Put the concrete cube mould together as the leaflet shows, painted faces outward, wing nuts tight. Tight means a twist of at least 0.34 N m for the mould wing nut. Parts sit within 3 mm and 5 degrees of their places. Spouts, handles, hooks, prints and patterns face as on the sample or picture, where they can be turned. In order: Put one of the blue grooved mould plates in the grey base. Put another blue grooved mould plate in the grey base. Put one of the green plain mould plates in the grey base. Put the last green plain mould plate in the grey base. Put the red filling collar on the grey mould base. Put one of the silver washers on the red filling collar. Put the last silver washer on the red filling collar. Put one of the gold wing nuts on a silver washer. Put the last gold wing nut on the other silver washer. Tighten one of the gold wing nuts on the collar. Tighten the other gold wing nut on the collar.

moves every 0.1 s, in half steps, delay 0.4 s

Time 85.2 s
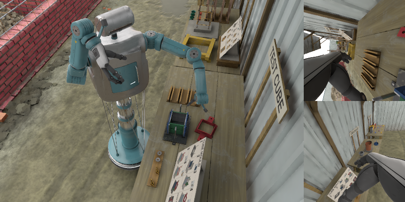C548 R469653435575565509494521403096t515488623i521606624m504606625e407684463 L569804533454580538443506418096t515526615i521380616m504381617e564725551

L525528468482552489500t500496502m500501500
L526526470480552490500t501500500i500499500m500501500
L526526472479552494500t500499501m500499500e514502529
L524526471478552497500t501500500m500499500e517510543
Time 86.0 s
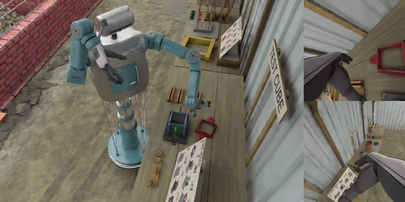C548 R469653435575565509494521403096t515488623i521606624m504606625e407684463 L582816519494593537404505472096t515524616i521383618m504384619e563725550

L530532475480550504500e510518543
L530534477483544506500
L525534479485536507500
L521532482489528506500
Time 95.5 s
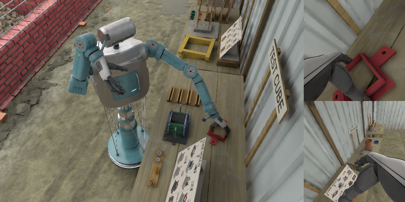C548 R469669435575565509494521403096t515488623i521606624m504606625e406699461 L618851497505600503415503552096t515516621i521391622m504392624e561757553

Li500509503
L500498500
L500488500
L500478500
L502470499t499493501i499510503m500504500
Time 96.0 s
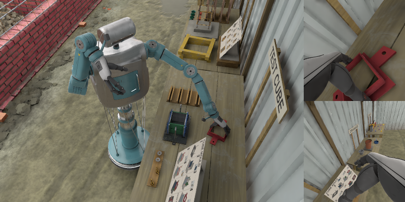C548 R468669435576565509494521403096t515488623i521606624m504606625e406699461 L618851497505600503415503552096t515516621i521390622m504393625e562757553

L502460499
L499458498t498491502i499512504m500505501
L491450499
L482444502500498500500t498490502i500513504m500506500
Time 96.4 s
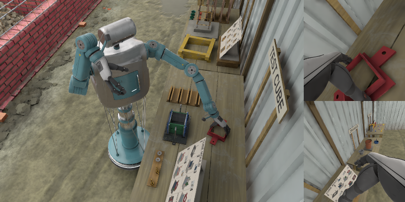C548 R469669435575565509494522403096t515488623i521606624m504606625e406699461 L618850497505600503415502553096t516514622i522390622m504392625e563756555

L468440505500496500500t498488503
L448438507500494500500t499486503i499514504m500506500e521456537
L435436507500492500500e518456534
L429440509500492500500t499484503i499515504e514464535
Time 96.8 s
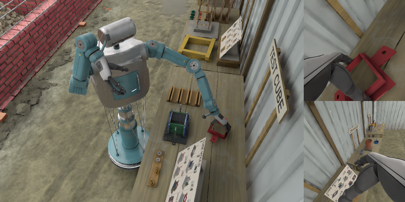C548 R469669435575565509494521403096t515488623i521606624m504606625e406699461 L617842497505600503415503552096t515515621i521391622m504393625e566750558

L425444510501492502500e510474530
L424446511501490502500t499482503i499516505m500508501e506478525
L421446510501490502500e504482518
L419450510501490502500t499481503i499519505m500509501e503484508
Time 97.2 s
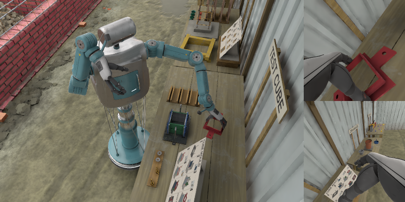C548 R469669435575565509494521403096t515488623i521606624m504606625e406699461 L606830498505600503412503548096t515514622i522391623m504393624e570741567

L421450510500490500500e502486506
L422452512500490500500t499479503i499522505m500510501e501486496
L421454510500490500500
L419456510501490502500t499477503i499522505m500511501
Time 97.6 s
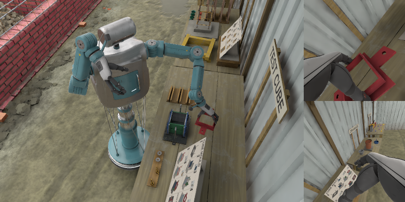C548 R469669435575565509494521403096t515488623i521606624m504606625e406699461 L590821501504600504409503542096t515513622i522389622m504393624e572737573

L417456511503490501500
L417458511503490501500t499476503i499524506m500513501
L417462511503492501500t498475503i499525506
L415464510500492500500
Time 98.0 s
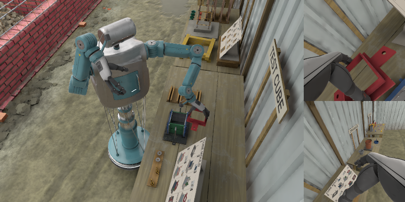C548 R469669435575565509494522403096t515488623i521606624m504606625e406699461 L574812503505600503406503534096t515513622i522390622m504392624e572734573

L419474510500494500500t498473502i499528506m500515501e488500451
L429490509503494501500e485506450
L449504506t498471502i499529506m500516501e486508458
L472514503t498470502i499530506m500517501e489512474
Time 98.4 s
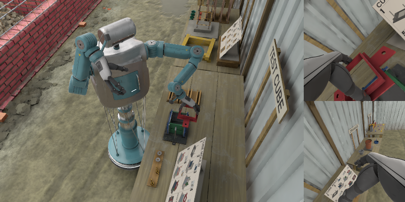C548 R469669435575565509494521403096t515488623i521606624m504606625e406699461 L556805506504600504404503528096t515512623i522389622m504391624e571733568

L491518503500500500500i499531506m500518502e494508487
L498516501t498469502i499532506e496506493
L498508501t498467502i498533506m500519502e497506497
L498500501e497504499
